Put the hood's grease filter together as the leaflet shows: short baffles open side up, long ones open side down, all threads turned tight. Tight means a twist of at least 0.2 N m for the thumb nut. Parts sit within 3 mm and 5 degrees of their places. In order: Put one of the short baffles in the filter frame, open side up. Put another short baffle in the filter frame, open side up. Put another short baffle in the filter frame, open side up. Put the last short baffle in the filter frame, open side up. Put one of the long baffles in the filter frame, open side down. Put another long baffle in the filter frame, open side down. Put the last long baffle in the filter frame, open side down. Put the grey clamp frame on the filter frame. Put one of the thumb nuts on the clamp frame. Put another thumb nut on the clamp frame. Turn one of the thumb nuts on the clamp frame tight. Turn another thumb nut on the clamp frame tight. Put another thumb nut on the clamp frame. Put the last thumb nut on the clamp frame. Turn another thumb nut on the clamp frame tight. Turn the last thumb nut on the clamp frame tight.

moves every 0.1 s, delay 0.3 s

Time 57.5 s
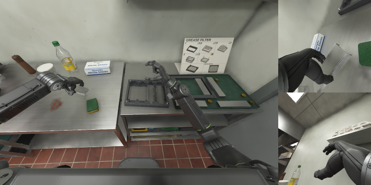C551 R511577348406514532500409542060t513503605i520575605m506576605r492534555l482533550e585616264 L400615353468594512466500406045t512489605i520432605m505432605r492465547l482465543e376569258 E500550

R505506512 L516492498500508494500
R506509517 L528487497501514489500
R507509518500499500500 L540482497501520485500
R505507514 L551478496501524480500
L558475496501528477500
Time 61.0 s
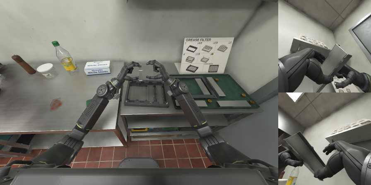C551 R513580355406514531500409542060t513503605i520575605m506576605r492534555l482533550e581616268 L500577348594515531500591458045t512489604i520432605m505432605r491464547l482465543e422618267 E500550

R477499498 L499500498
R479500499
R484499499t500503500i500497500m500497500
R490499498t500505500i500495500m500495500 L500499499
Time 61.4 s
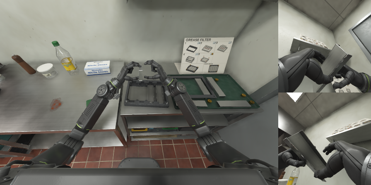C551 R509580355406515530499409542060t513503605i520575605m506576605r492534555l482533550e579617269 L500577348594515531500591458045t512489604i520432605m505432605r491464547l482465543e422618267 E500550

Ri500495500
Rt500505500i500495500m500495500
Rt500504500i500495500m500495500
Rt500504500i500495500m500495500
